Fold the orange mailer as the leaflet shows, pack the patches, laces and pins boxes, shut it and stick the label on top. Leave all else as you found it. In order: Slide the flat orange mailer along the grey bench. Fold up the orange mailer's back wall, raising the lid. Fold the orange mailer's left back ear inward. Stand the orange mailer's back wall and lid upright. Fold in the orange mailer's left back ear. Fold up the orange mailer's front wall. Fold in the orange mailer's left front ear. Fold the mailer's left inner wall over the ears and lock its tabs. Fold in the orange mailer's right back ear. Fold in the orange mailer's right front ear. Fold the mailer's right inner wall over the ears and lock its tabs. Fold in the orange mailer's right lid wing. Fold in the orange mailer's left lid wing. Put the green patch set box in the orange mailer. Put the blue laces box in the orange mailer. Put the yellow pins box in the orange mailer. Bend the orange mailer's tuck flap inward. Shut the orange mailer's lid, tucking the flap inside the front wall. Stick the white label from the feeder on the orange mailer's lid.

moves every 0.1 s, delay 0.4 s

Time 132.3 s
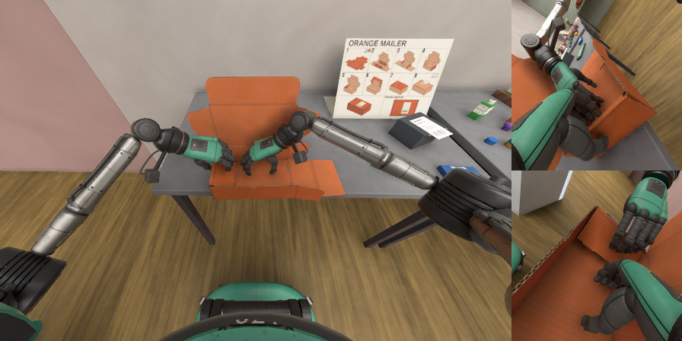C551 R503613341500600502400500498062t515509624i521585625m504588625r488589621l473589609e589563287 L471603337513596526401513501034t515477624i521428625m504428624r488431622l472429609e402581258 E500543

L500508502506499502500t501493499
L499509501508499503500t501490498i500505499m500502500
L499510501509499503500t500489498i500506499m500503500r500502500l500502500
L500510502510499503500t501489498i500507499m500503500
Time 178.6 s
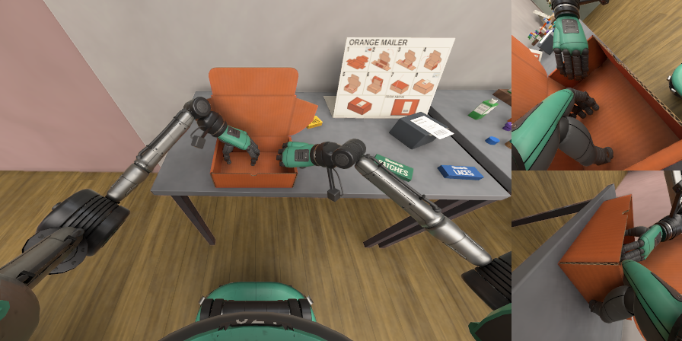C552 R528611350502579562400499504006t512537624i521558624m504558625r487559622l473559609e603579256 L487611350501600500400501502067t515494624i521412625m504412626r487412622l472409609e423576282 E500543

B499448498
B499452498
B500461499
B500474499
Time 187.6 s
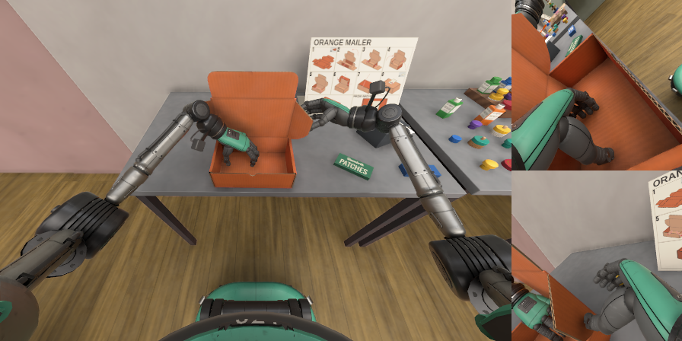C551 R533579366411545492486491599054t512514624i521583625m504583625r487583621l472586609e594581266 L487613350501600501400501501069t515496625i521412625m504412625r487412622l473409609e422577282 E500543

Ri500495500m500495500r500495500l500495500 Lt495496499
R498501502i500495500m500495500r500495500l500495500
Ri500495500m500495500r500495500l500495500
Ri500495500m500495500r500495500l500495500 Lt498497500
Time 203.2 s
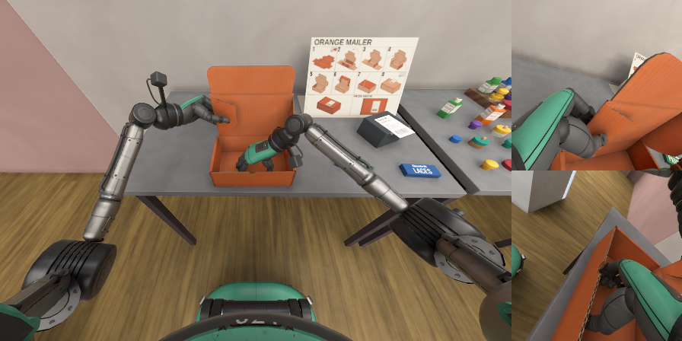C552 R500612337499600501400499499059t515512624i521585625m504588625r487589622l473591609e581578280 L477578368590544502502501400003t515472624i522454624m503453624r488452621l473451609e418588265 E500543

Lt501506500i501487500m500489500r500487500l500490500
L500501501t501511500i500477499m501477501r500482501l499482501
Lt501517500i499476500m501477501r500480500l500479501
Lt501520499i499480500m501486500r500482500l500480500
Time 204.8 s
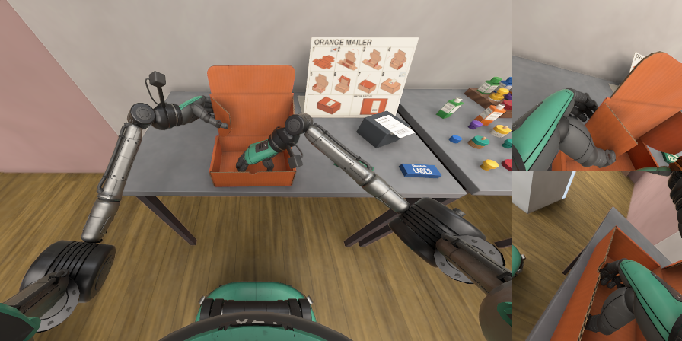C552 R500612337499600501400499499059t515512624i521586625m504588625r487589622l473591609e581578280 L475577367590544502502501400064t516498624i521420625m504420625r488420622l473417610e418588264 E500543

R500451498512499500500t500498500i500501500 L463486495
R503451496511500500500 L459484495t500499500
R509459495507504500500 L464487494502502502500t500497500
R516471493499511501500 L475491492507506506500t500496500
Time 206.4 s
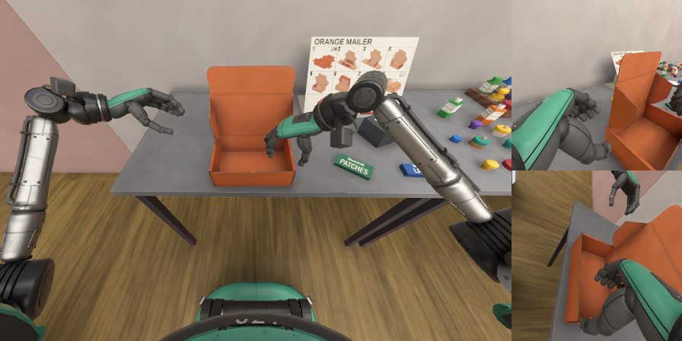C552 R520582329499600501408499540067t515506624i521588626m504588625r487589622l473591609e600571272 L443569350570571501468532411052t515487624i521420625m504420625r488419622l473417610e400582254 E500543

L495501484512510511500
L495501484512510511500
L495501485512510511500
L495502484512510511500
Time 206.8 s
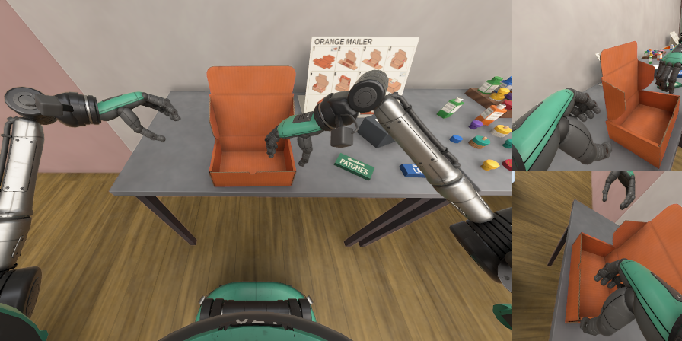C552 R520582329499600501408499540067t515506624i521588626m504588625r487589622l473591609e600570272 L441570344560580505453540421052t515487624i521420625m504420625r488419622l473417610e398582251 E500543

L495502484512510511500
L495502484512509511500
L496501487509507508500
L498500493505504504500
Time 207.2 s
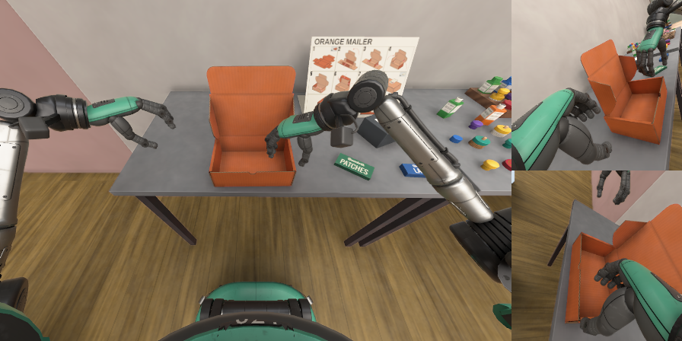C552 R520582329499600501408499540067t515506624i521588626m504588625r487589622l473591609e600570272 L438571337547587514435544438052t515487624i521420625m504420625r488419622l473417610e396581246 E500543

hold
hold
hold
hold
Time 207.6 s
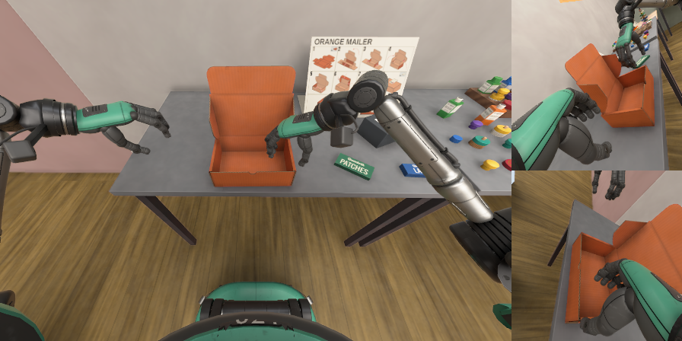C552 R520582329499600501408499540067t515506624i521588626m504588625r487589622l473591609e600570272 L436572332537590522424543452052t515487624i521420625m504420625r488419622l473417610e395581242 E500543

R501499499
R501499498 L500500499
hold
hold
hold
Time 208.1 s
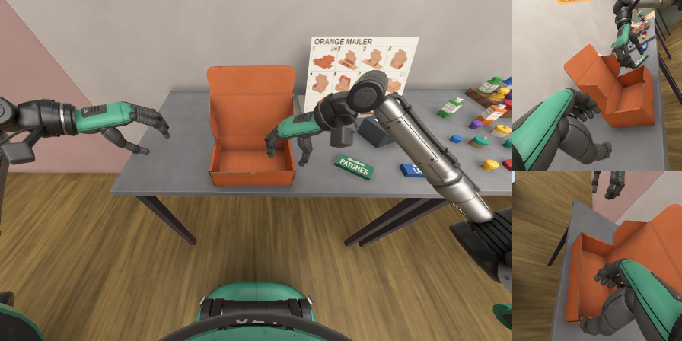C552 R520582329499600501408499540067t515506624i521588626m504588625r487589622l473591609e600570272 L436572332537590523423543454052t515487624i521420625m504420625r488419622l473417610e395581241 E500543

R513505496500508500500t500494500i500505500m500506500r500505500l500504498
R527510492500516500500t500490500i500510500m500510500r500510500l499508497
R534512491500520500500r500508500l499507497
R533511493500520500500
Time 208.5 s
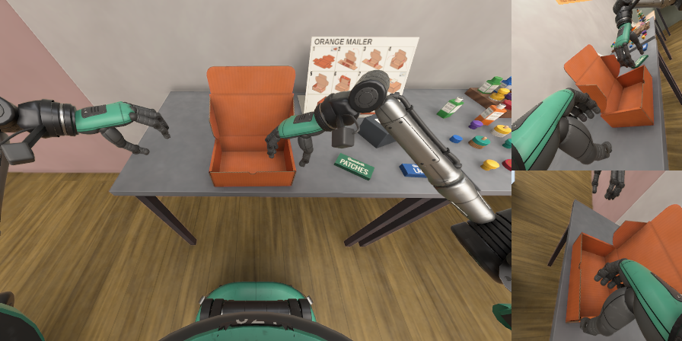C552 R520582328499600501408499540067t515506624i521588626m504588625r487589622l473591609e601570272 L436572332537590523423543453052t515487624i521420625m504420625r488419622l473417610e395581241 E500543

R530509499500520500500
R527507504500520500500
R526505509500520500500
R526504511500520500500
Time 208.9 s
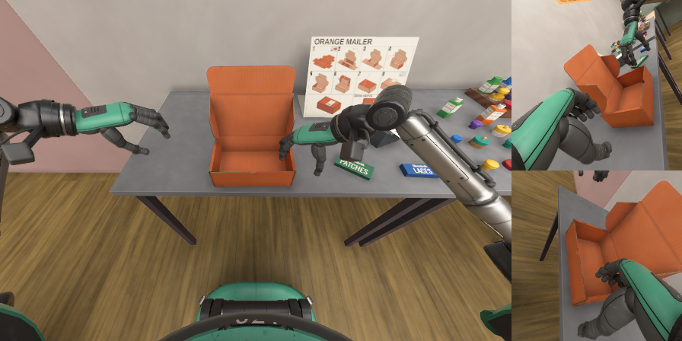C552 R529585326499600501417499556084t515497624i521597626m504596625r487597622l472596607e608570263 L436572332537590523423543453052t515487624i521420625m504420625r488419622l473417610e395581241 E500543

R526503512500520500500
R525504511500520499500
R525504511500520499500
R525503511500520500500
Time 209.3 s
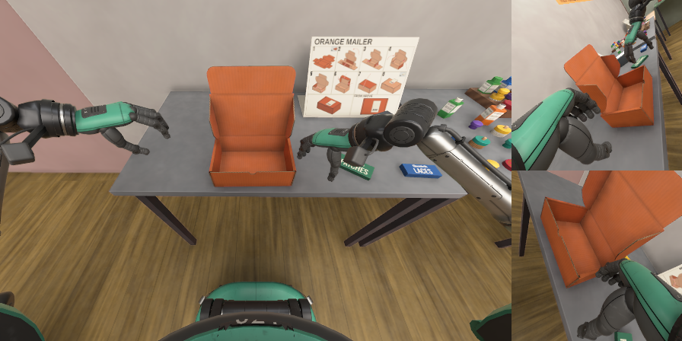C552 R540588327499600501436498577087t515496624i521598626m504597625r487598622l472596606e615567253 L436572332537590523423543453052t515487624i521420625m504420625r488419622l473417610e395581241 E500543

R525503512500520500500
R524503512500520500500
R524504511500520500500
R525504511500521500500
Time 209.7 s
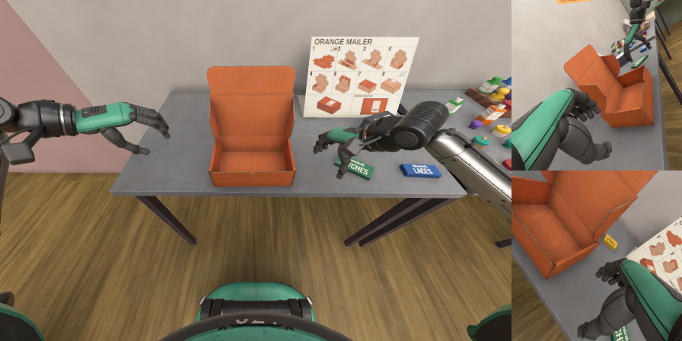C552 R551590332499600501460499592087t515496624i521598626m504597625r487598622l472596606e617565250 L436572332537590523423543453052t515487624i521420625m504420625r488419622l473417610e395581241 E500543

R525503511500521499500
R525503512500520499500
R524503512500519500500
R525503512500520500500
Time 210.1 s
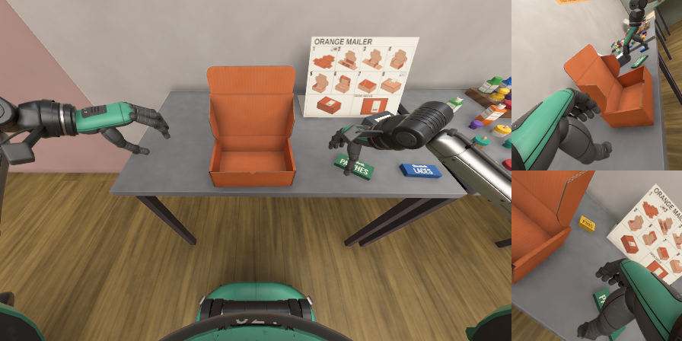C552 R562591338499600501492499600087t515496624i521598626m504597625r487598622l472596606e617565249 L436572332537590523423543453052t515487624i521420625m504420625r488419622l473417610e395581241 E500543

R525503511500520500500
R525504511500520499500
R524505511500520499500
R521507510500519500500
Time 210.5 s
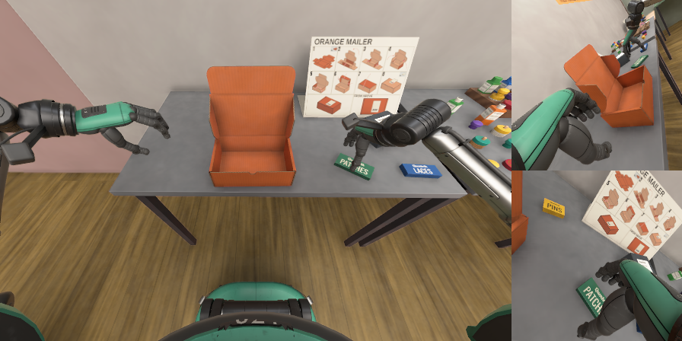C552 R572593343499600501521499598087t515496624i521598626m504598625r487598622l472596606e616567250 L436572332537590523423543453052t515487624i521420625m504420625r488419622l473417610e395581241 E500543

R515517507500513500500
R508525504
R503520501
hold
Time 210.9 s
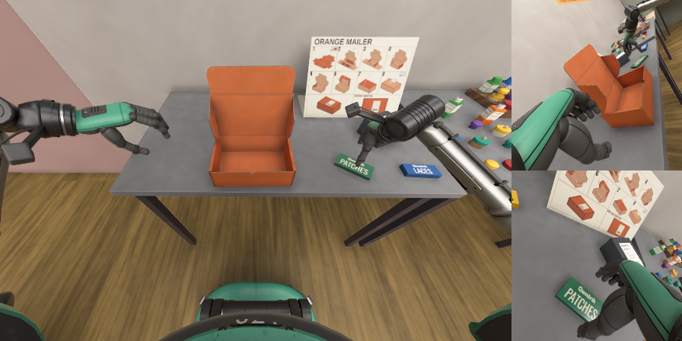C552 R582595348499600501548499588087t515496624i521598626m504598625r487598622l472596606e614569253 L436572332537590523423543453052t515487624i521420625m504420625r488419622l473417610e395581241 E500543

hold
hold
R501511500500501500500
R502521500500502500500t500504500i500498500m500497500r500497500l500497501
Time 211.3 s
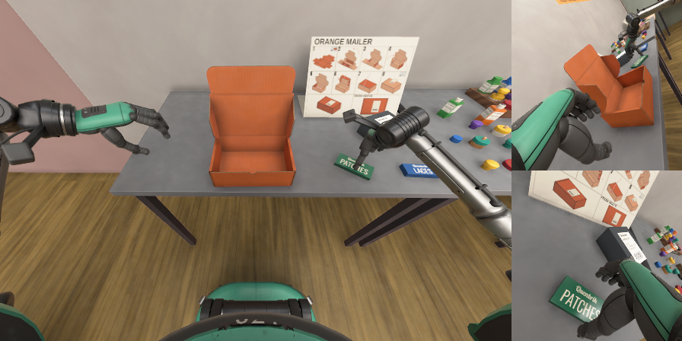C552 R585602349499600501555500584087t515496624i521598626m504598625r487598622l472596606e612572253 L436572332537590523423543453052t515487624i521420625m504420625r488419622l473417610e395581241 E500543

R502525500t500506500i500496500m500494500r500495500l500495502
R501521500500501500500i500496500r500495500l500494502e499502497
R500513500t500505500i500496500m500495500r500495500l500495501
Rt500505500i500496500m500495500r500495500
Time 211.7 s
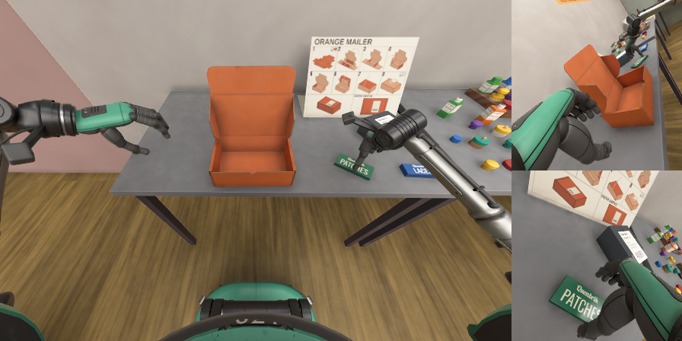C552 R586605349499600501555500583086t515496624i521598626m504597625r487598622l472596607e612572253 L436572332537590523423543453052t515487624i521420625m504420625r488419622l473417610e395581241 E500543

Rt500505500i500496500m500495500r500495500l499500499
Rt500505500i500496500m500495500r500495500l499502499
Rt500505500i500496500m500495500r500495500l499503498
Rt500505500i500496500m500495500r500495500l499504498
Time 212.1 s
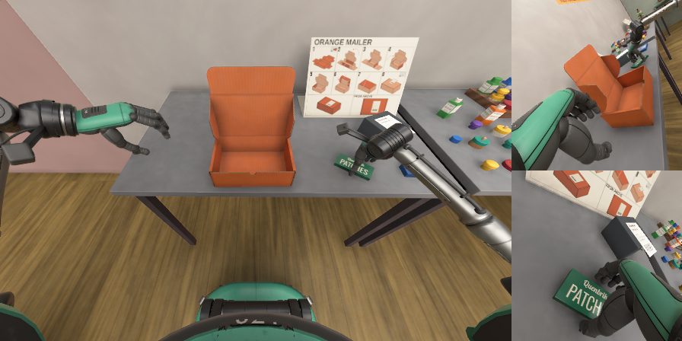C552 R586612349499600501556500583075t515502624i521593626m504591625r487592622l473586610e611574252 L436572332537590523423543453052t515487624i521420625m504420625r488419622l473417610e395581241 E500543

Rt500505500i500496500m500495500r500495500l499508498
Rt500505500i500496500m500495500r500495500
Rt500499500i500496500m500501500r500495500
Rt500499500i500495500m500501500r501500500
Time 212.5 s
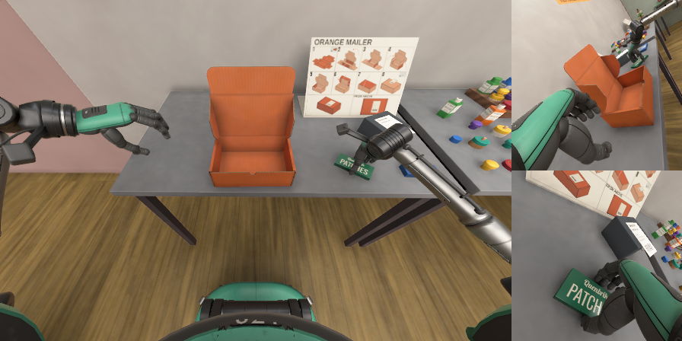C552 R586613349499600501556500583061t515509624i521587626m504584625r487585622l474582611e611574252 L436572332537590523423543453052t515487624i521420625m504420625r488419622l473417610e395582241 E500543

Ri500495500r500501500
Ri500499500
Rt500506500i500499500m500499500r500499500
Rt501511500i500497500m500498500
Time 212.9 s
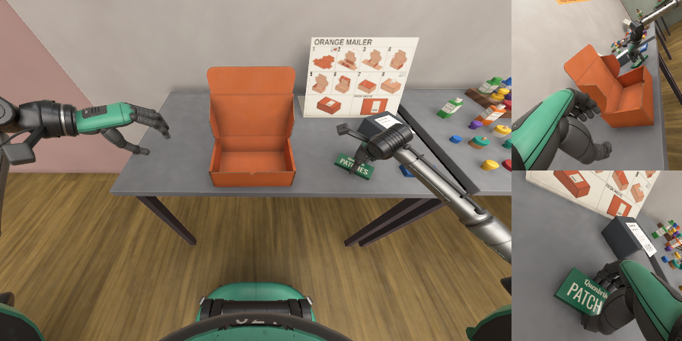C552 R586613349499600501556500583057t515510624i521582626m504582625r487580622l473590609e611574252 L436572332537590523423543453052t515487624i521420625m504420625r488419622l473417610e395582241 E500543

Rt501513499i500494499m500497500
Rr500498500
Rt500511499i500492499m500496500
hold
R500498499
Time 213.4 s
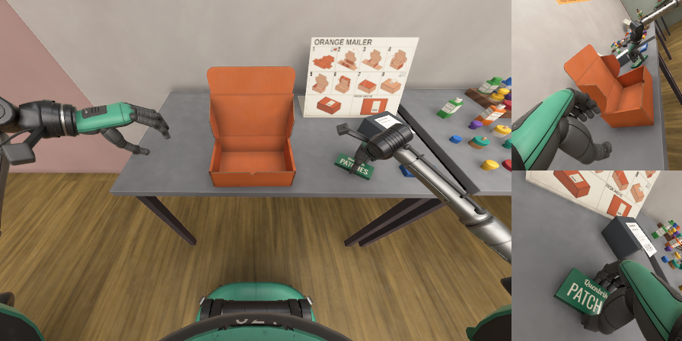C552 R586613349499600501556500583055t515511624i521581626m504582625r488581622l473590609e611574252 L436572332537590523423543453052t515487624i521420625m504420625r488419622l473417610e395582241 E500543

R500487499t500511499m500497499r500498500
R500474500
R499461500
R495456498500499500500
R481461493500496500500
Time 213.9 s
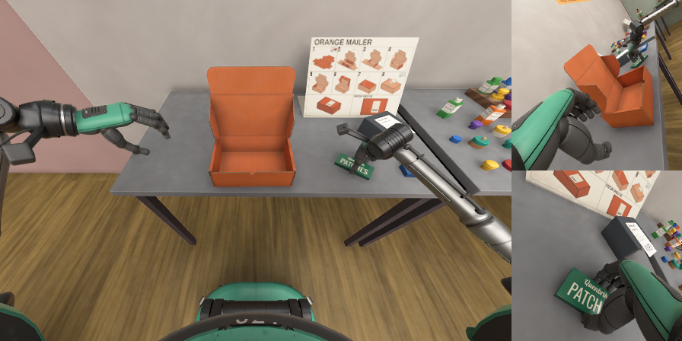C552 R586612349499600501556500583053t515512624i521580625m504581626r488580622l473590609e611574252 L436572332537590523423543453052t515487624i521420625m504420625r488419622l473417610e395581241 E500543

R467473488499492500500
R456483484499490500500
R451486482500489500500
R449488481500489500500
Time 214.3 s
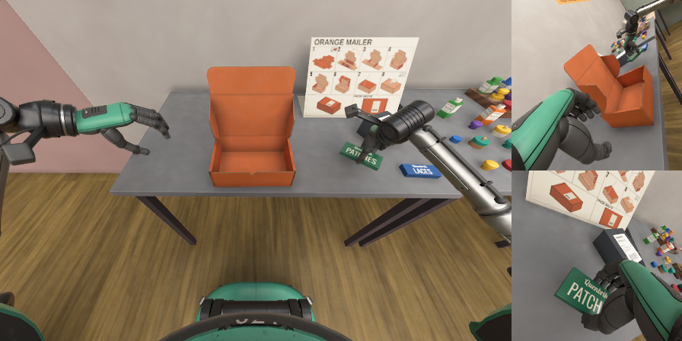C552 R585596349499600501556499583053t515512624i521580625m504581625r487580622l473590609e612571254 L436572332537590523423543453052t515487624i521420625m504420625r488419622l473417610e395582241 E500543

R449488481500488500500e488506515
R448488482500488500500e485505518
R449488482499489500500
R449487482499489501500
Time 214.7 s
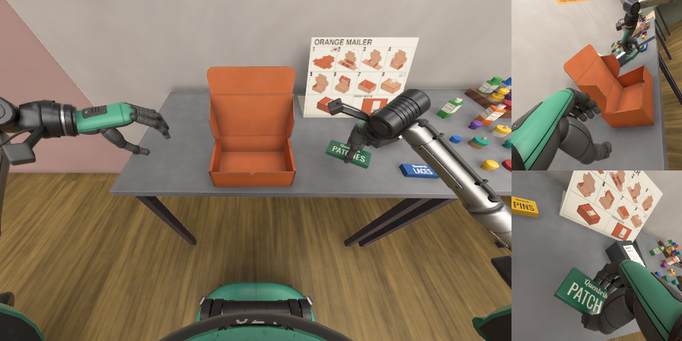C552 R567589342500600501543499590053t515512624i521580625m504581625r487580622l473590609e609572258 L436572332537590523423543453052t515487624i521420625m504420625r488419622l473417610e395581241 E500543

R449489481500488501500
R449488481500488500500
R449489483500488500500
R451494490499487500500
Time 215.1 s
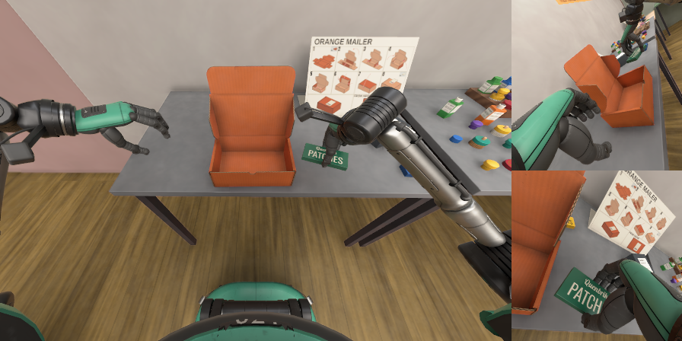C552 R546584334500600501529499596053t515512624i521580625m504581625r487580622l473590609e603574265 L436572332537590523423543453052t515487624i521420625m504420625r488419622l473417610e395581241 E500543

R454502499499486500500
R457510512500484501500e480499514
R462515520500483501500
R477511516500489501500
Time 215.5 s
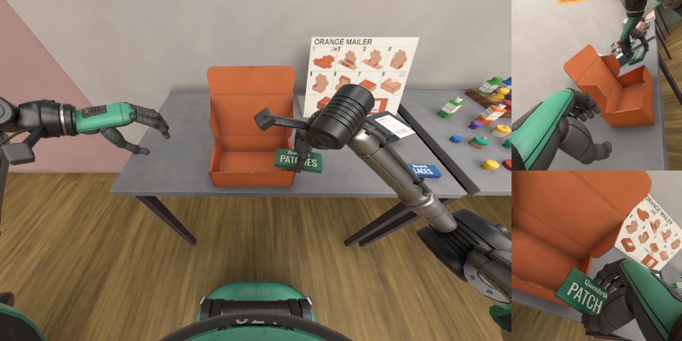C552 R527580327500600501514499599053t515512624i521580625m504581625r487580622l473590609e591577274 L436572332537590523423543453052t515487624i521420625m504420625r488419622l473417610e395581241 E500543

hold
R500500501501499501500 L500499499
hold
hold
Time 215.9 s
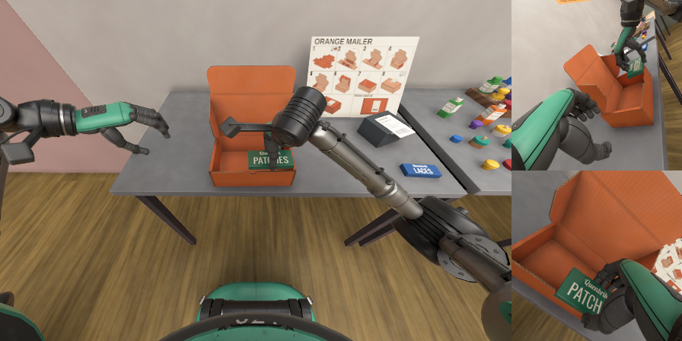C552 R508584331500600500489500599053t516512624i521580625m504581625r487580622l473590609e582577280 L436572332537590523423543453052t515487624i521420625m504420625r488419622l473417610e395581241 E500543

R485505515500504500500
R472510530500507500500
R470518532500507500500t499511499
R479525524500505500500
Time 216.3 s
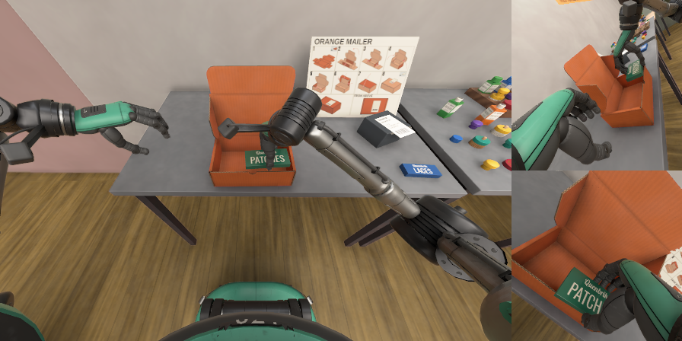C552 R507584332500600501488499599053t515512624i521580625m504581625r487580622l473590609e581577280 L436572332537590523423543453052t515487624i521420625m504420625r488419622l473417610e395581241 E500543

R490533514
R497538508
R501539505
R501535504e505507491
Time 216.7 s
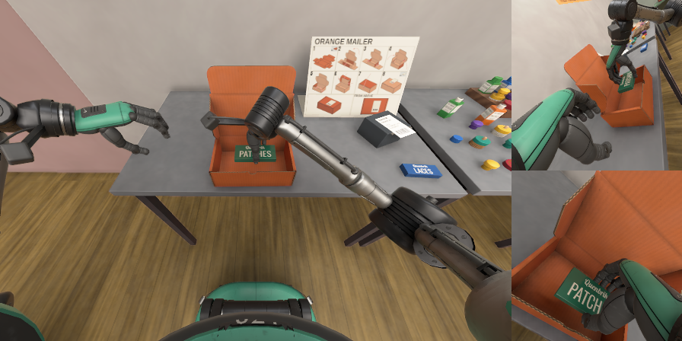C552 R499588340500600500494500600053t515512624i521580625m504581625r487580622l473590609e572576284 L436572332537590523423543453052t515487624i521420625m504420625r488419622l473417610e395581241 E500543

R500526502
R500517501t500508500i500494500m500498500
R500510500t500503500i500498500m500499500r500499500
Rt500499500i500501500m500501500r500501500
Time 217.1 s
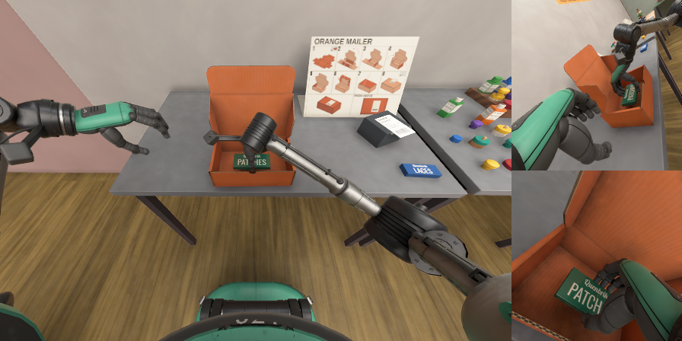C552 R496604345500600500497500600053t515512624i521580625m504581625r487580622l473590609e570580282 L436572332537590523423543453052t515487624i521420625m504420625r488419622l473417610e395581241 E500543

Ri500502500m500502500r500502500l500501499
Rt500499500i500502500m500502500r500503500l500502499
Rt500498500i500502500m500503500r500503500l500504499
Rt500495500i500506500m500505500r500507500l499507498
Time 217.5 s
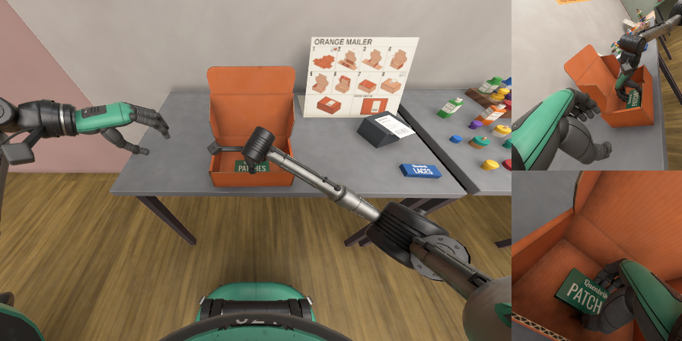C552 R496611346500600500497500600054t515511625i521580626m504581625r487580622l473590609e571582280 L436572332537590523423543453052t515487624i521420625m504420625r488419622l473417610e395581241 E500543

Rt500492500i500508500m500508500r500509500l499508497
Rt500494500
Rl500502499
Ri500501500l500499501
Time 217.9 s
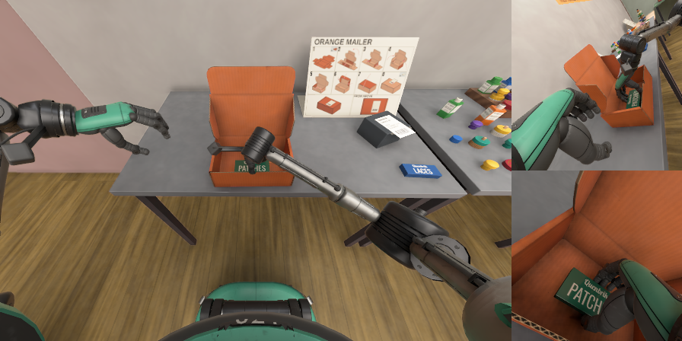C552 R496611346500600500497500600058t515510625i521583626m504583625r487583622l473590609e571582280 L436572332537590523423543453052t515487624i521420625m504420625r488419622l473417610e395581241 E500543

Rl500497501
Rl500497501
R500498500 L498502501
R500488499 L488517505
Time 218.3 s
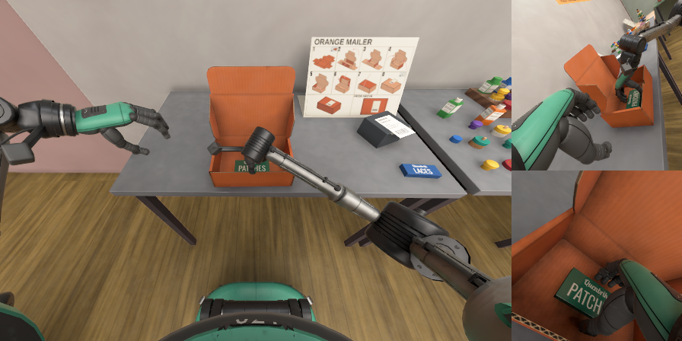C552 R496611346500600500497500600073t515502625i521591626m504591625r487592622l472597606e571582280 L436572332537590523423543453052t515487624i521420625m504420625r488419622l473417610e395581241 E500543

R500475498 L478531509
R500460495l499503499 L481528507
R501452491 L490514503
R507453484500498500500e506489509 L497503501
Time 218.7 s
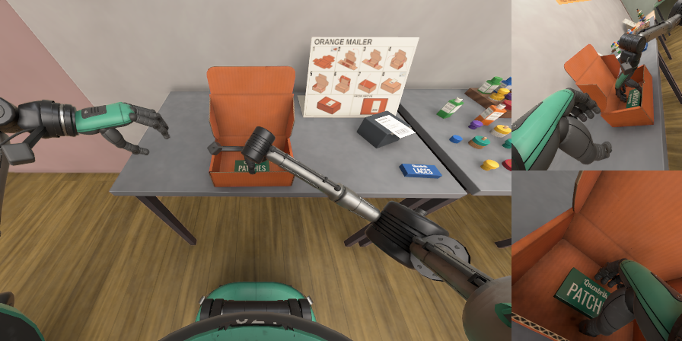C552 R496611346500600500497500600074t515502625i521591626m504591625r487592622l473590609e571582280 L435573332537590523423543453052t515487624i521420625m504420625r488419622l473417610e395581241 E500543

R516461478500496500500
R525471470500495500500
R529479467500494500500
R520489476499495499500
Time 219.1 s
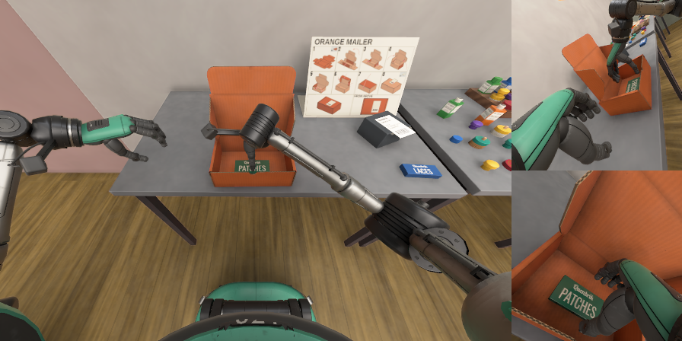C552 R497597344499600501497499600074t515502625i521591626m504591625r487592622l473591609e570579283 L429582334537590522423544454052t515487624i521420625m504420625r488419622l473417610e396583240 E500543

R509496490
hold
hold
hold
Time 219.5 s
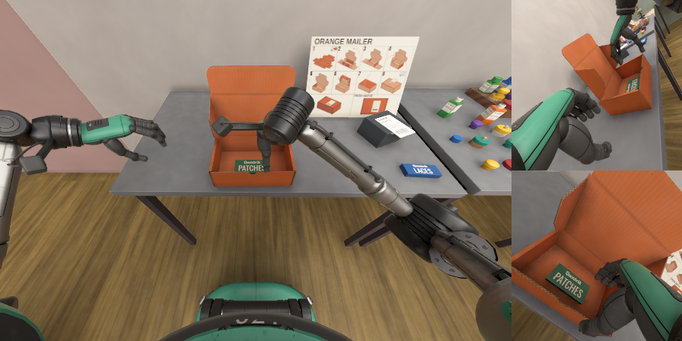C552 R506583331499600502489498599074t515502625i521591626m504591625r487592622l473592608e579577281 L429582334537590523423543453052t515487624i521420625m504420625r488419622l473417610e396583240 E500543

hold
B496500500
B488500501
B480500502
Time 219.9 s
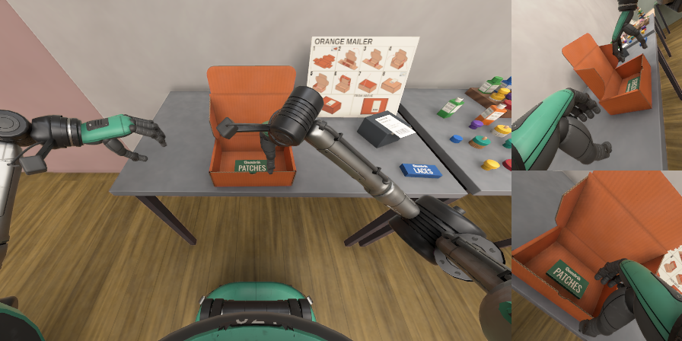C552 R507583330500600501488499599074t515502625i521591626m504591625r487592622l473592608e581577280 L429582334537590523423543453052t515487624i521420625m504420625r488419622l473417610e396583240 E500543

B481499502
hold
hold
hold
hold
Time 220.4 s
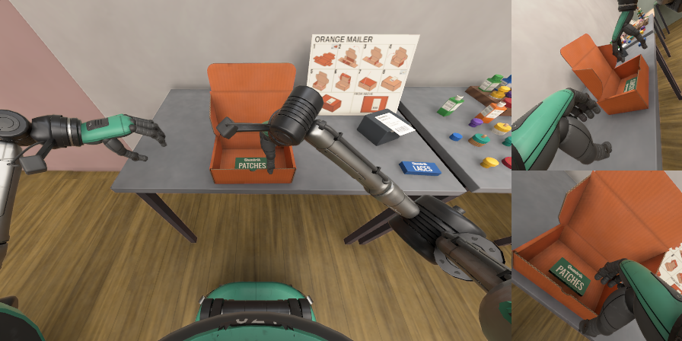C552 R507583330500600500488500599074t515502625i521591626m504591625r487592622l473592608e581577279 L429582334537590522423543453052t515487624i521420625m504420625r488419622l473417610e396583239 E500543

hold
hold
hold
hold
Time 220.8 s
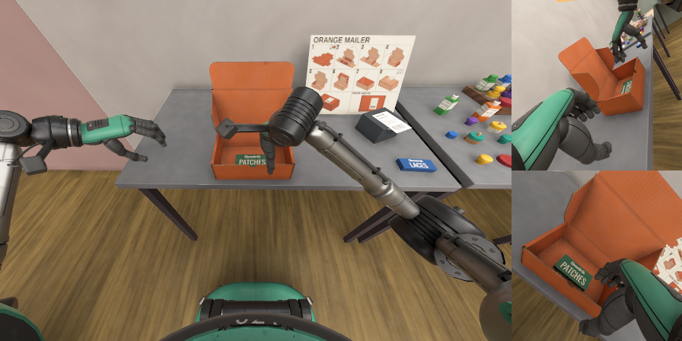C552 R507583330500600501488499599074t515502625i521591626m504591625r487592622l473592608e581577280 L429582334537590522423543453052t515487624i521420625m504420625r488419622l473417610e396583239 E500543

hold
hold
R522501502500501500500
R543503505
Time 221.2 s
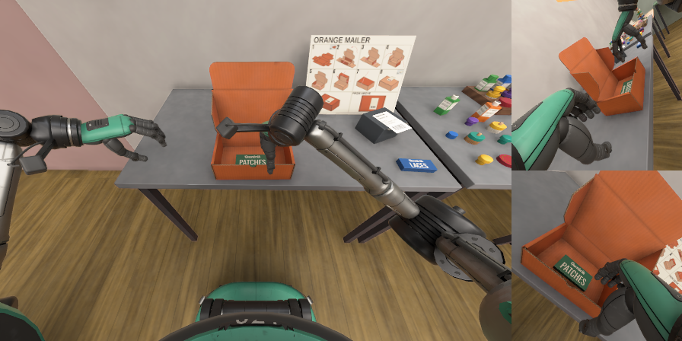C552 R507583331500600501488499599074t515502625i521591626m504591625r487592622l473592608e581577281 L429582335537590523423543454052t515487624i521420625m504420625r488419622l473417610e396583240 E500543

R555504507500502500500
R555504507500502500500
R554505508500502500500
R554504507500502500500
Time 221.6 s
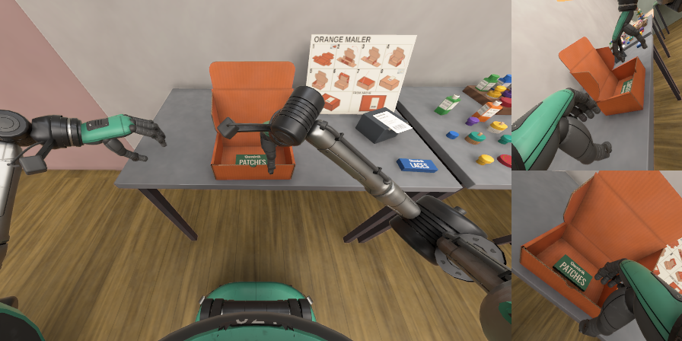C552 R510583331500600501488499599074t515502625i521591626m504591625r487592622l473592608e583577279 L429582334537590523423543453052t515487624i521420625m504420625r488419622l473417610e396583240 E500543

R554504507500502500500
R554504507500503500500e534481470
R554505508
R554504507500502500500
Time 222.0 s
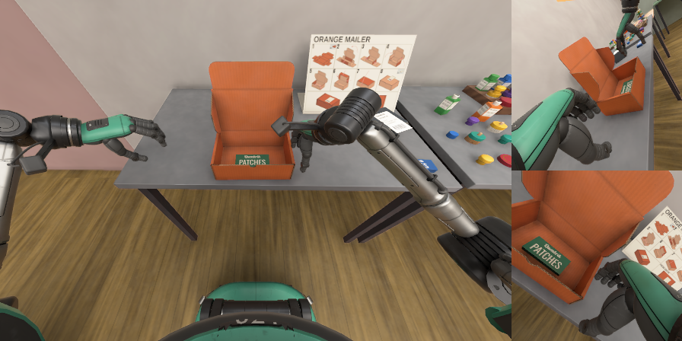C552 R532585334500600501491499600074t515502625i521591626m504591625r487592622l473592608e599575268 L429582334537590523423543453052t515487624i521420625m504420625r488419622l473417610e396583240 E500543

R554504507501502500500
R554504507501502499500
R555504507500502499500
R554504507500503500500
